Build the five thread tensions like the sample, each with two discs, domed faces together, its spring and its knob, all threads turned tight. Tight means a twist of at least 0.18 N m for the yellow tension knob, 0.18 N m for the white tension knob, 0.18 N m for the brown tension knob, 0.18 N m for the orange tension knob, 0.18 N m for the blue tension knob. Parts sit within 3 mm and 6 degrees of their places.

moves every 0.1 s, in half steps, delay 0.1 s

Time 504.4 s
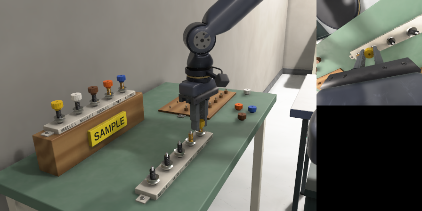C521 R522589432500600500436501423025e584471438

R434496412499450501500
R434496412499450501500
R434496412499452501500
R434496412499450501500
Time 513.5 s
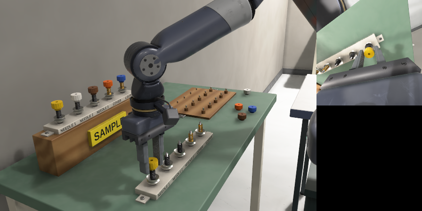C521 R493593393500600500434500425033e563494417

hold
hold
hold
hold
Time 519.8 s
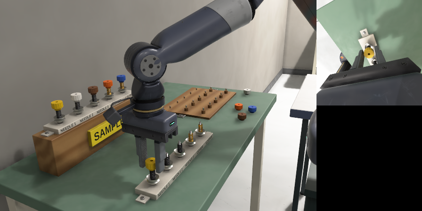C521 R493594393500600500412500547033e563494417

R501498501500386500500
R501498501500386500500
R501498501500386500500
R501498501500396500500
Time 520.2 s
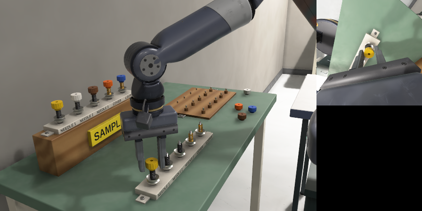C521 R493593393500600500406500465033e563494417

R501498501501434501500
R503500500501476501500
R503498500500496500500
R503498503500500500486
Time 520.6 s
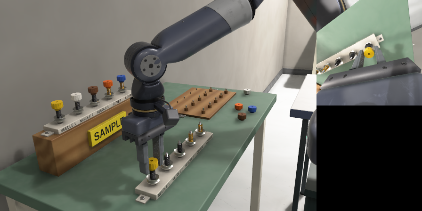C521 R493594393500600500434500425033e563494417

hold
hold
R503498500
hold
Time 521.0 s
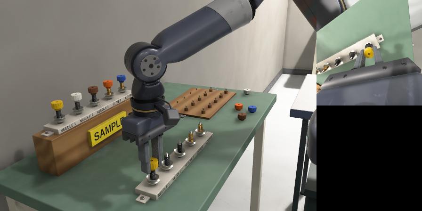C521 R493594393500600500434500425025e563494417

R503498500500500500493
R503498500500500500504
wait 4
R503498500500546500500
R503498500500594500500
R503498500499612501500
R503498500499612501500
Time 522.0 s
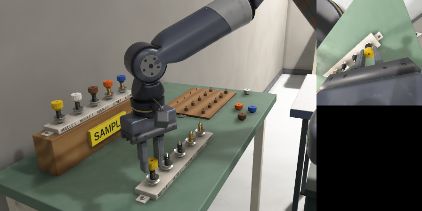C521 R493594393500600501413500450025e563494417

R503498500499612501500
R503498500499612501500
R501498501499614501500
R501498501499612501500
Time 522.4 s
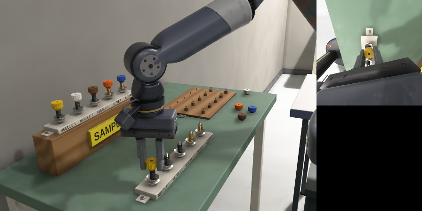C521 R493594393501600501405500531025e563494417

R501498501499614501500
R500498500499614501500
R500498500499612501500
R500498500499612501500
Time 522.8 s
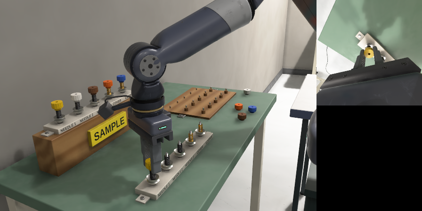C521 R493594393501600500460500592025e563494417

R501498501499614501500
R501498501499612501500
R501498501499612501500
R501498501499614501500
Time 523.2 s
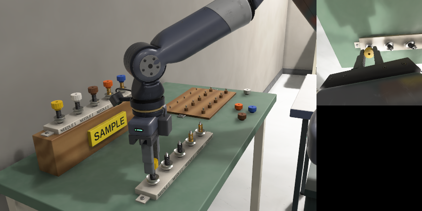C521 R493594393501600500540500592025e563494417

R500498503500614503500
R500498503500612503500
R500498503499612501500
R501498501500614500500
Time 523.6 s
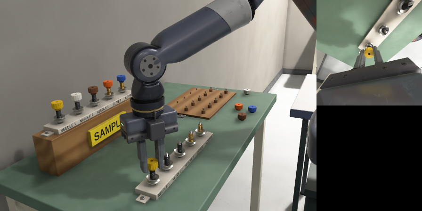C521 R493594393501600500595500531025e563494417

R503498503500614500500
R503498503500612500500
R503498503500612500500
R503498503500604500500
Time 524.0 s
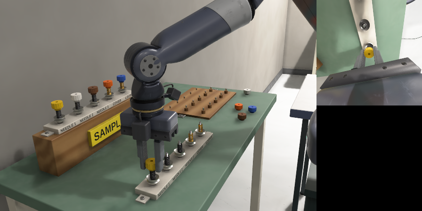C521 R493594393500600500587500450025e563494417

R503498503500566500500
hold
R503498503500504500500
hold
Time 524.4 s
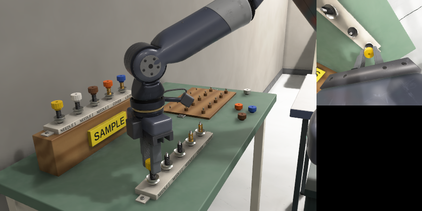C521 R493594393500600500552500414025e563494417

hold
R503498503500498500510
R503498503500498500508
hold
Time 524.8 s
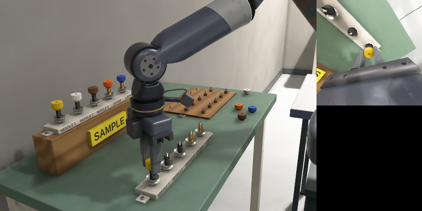C521 R493594393500600500552500414031e563494417

hold
R503498500500492500500
R503498500500454500500
R503498500500412500500
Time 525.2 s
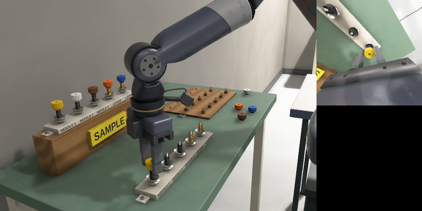C521 R493594393500600500557500418033e563494418

R501498501500390500500
R501498501500388500500
R501500501500388500500
R503500500500388500500
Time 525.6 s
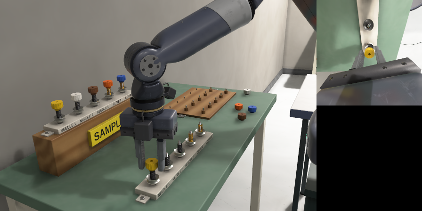C521 R493594393500600500599500483033e563494417

R503498500500388500500
R503498500500388500500
R501498501500386500500
R501498501500388500500
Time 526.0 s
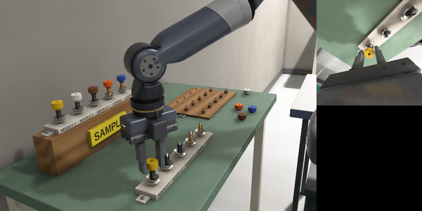C521 R493594393501600500579500562033e563494417

R501498501500388500500
R501498501500386500500
R501498501500388500500
R503498500500388500500
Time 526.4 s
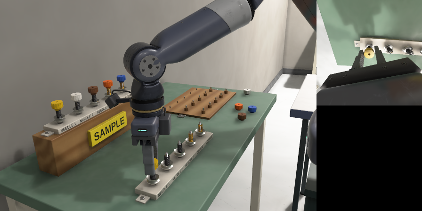C521 R493594393501600500507500600033e563494417

R503498500500388500500
R501498501500388500500
R501498501500388500500
R503498503500388500500
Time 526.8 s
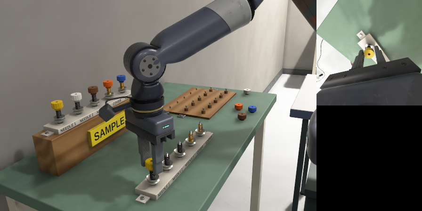C521 R493594393501600500430500572033e563494417

R503498500500388500500
R501498501501386501500
R501498501501386501500
R503498500500388500500
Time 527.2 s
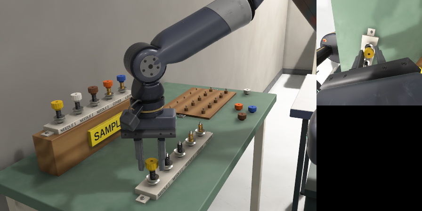C521 R493594393500600501400500496033e563494417

R503498500500388500500
R501498501500394500500
R501498501500434500500
hold
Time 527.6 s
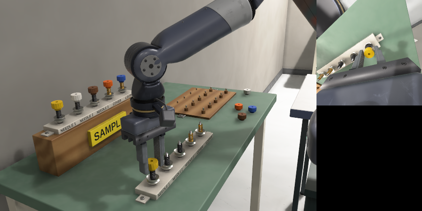C521 R493594393500600500431500427033e563494417

hold
R503498500500500500486
hold
hold
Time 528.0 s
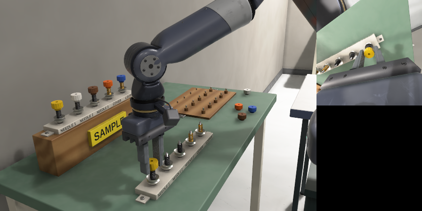C521 R493594393500600500434500425027e563494417

R501498501
hold
R501498501499500501493
R501498501499500501504
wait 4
R501498501500546500500
R501498501500594500500
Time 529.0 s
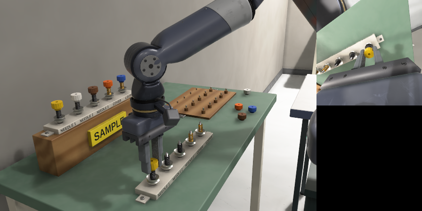C521 R493594393500600500432500427025e563494417

R501498501499612501500
R501498501499612501500
R501498501500612500500
R501498501500612500500
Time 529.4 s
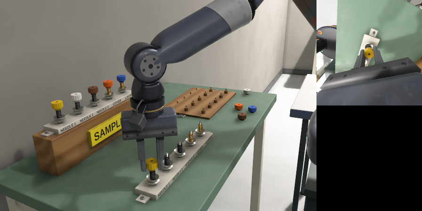C521 R493594393500600500400500500025e563494417

R501498501499612501500
R501498501499614501500
R501498501500614500500
R501498501500612500500
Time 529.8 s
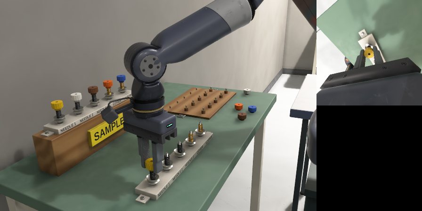C521 R493594393500600500433500575025e563494417

R501498501500612500500
R501498501500612500500
R501498501500612500500
R501498501499614501500
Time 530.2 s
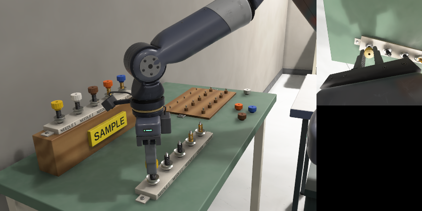C521 R493594393501600500510500599025e563494417

R501498501499614501500
R501498501500612500500
R501498501499612501500
R501498501499612501500
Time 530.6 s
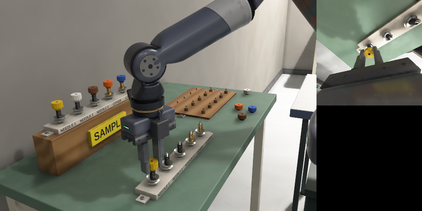C521 R493594393500600500581500559025e563494417

R501498501499612501500
R501498501499612501500
R501498501499612501500
R501498501499612501500
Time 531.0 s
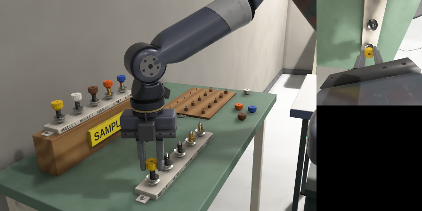C521 R493594393500600500598500479025e563494417

R501498501500614500500
R501498501500606500500
R501498501500566500500
hold
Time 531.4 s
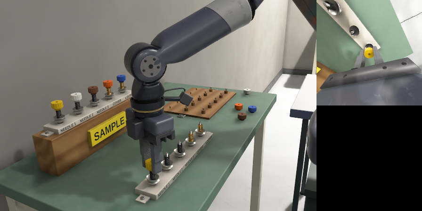C521 R493594393500600500555500417025e563494417

hold
hold
R501498501500500500510
R501498501500500500508
hold
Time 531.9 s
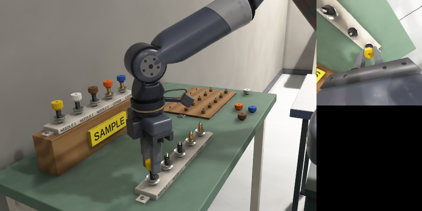C521 R493594393500600500552500414027e563494417

hold
R503500500500474500500
R503500500500430500500
R501498501500400500500
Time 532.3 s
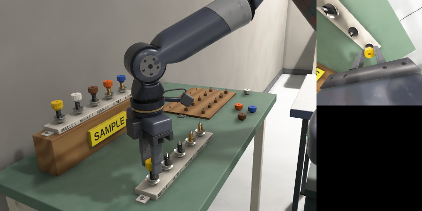C521 R493594393500600500558500418033e563494417

R501498501500390500500
R503498503500390500500
R503498500500388500500
R503498500499386501500
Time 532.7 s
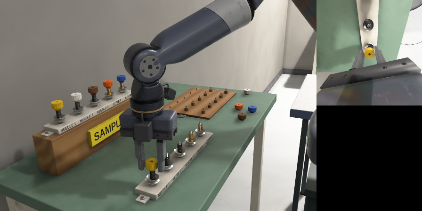C521 R493594393501600500598499482033e563494417

R503498500500386500500
R503498503500388500500
R501498501500388500500
R501498501500390500500
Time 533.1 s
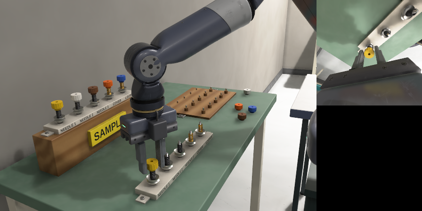C521 R493594393500600500579500562033e563494417

R501498501500388500500
R503498500500388500500
R503498500501386501500
R501498501501388501500
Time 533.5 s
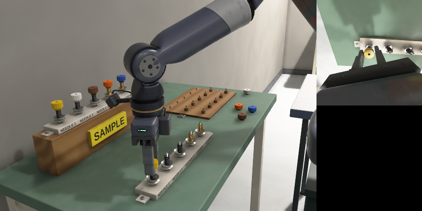C521 R493594393501600500507500600033e563494417

R501498501500388500500
R501498501500388500500
R503498500500388500500
R503498500500388500500
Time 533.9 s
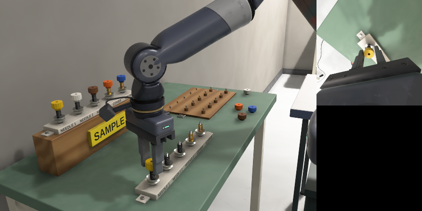C521 R493594393500600500431500572033e563494417

R501498501500388500500
R501498501501388501500
R501498501501388501500
R503498500500388500500
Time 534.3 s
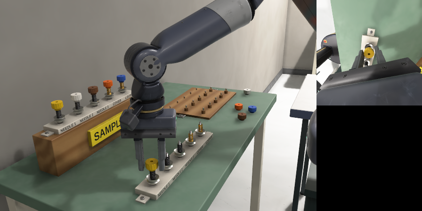C521 R493594393500600500400500498033e563494417

R501500501500388500500
R501500501500412500500
R503498503500456500500
hold
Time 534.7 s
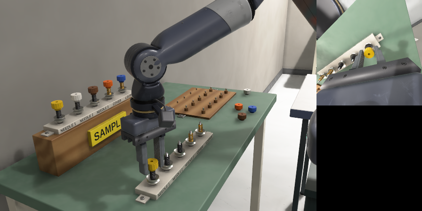C521 R493594393500600500429500429033e563494417

hold
R503498500500502500486
hold
hold
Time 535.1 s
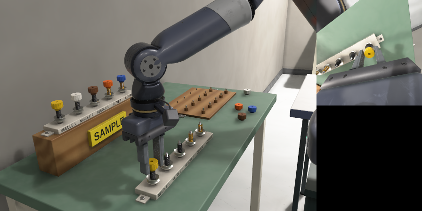C521 R493594393500600500433500426028e563494418

hold
hold
R501498501500500500493
R501498501500500500504
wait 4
R501498501500544500500
R501498501500590500500
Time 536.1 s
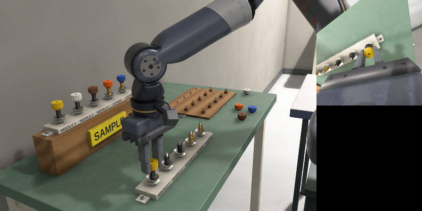C521 R493594393500600500430500428025e563494417

R501498501500606500500
R501498501500608500500
R501498501500608500500
R501498501500608500500
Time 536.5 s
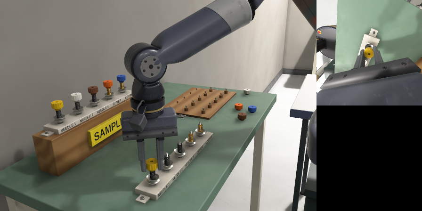C521 R493594393500600500400500499025e563494417

R501498501500608500500
R501498501500608500500
R501498501500608500500
R501498501499608501500
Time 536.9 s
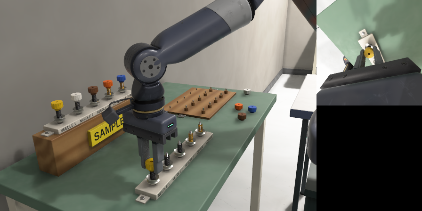C521 R493594393501600500430500572025e563494417

R501498501499608501500
R501498501500608500500
R501498501500606500500
R501498501499608501500
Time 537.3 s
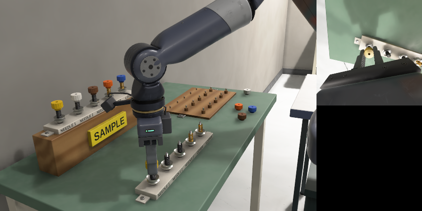C521 R493594393501600500503500600025e563494417

R501498501499610501500
R501498501499610501500
R501498501499608501500
R501498501499608501500
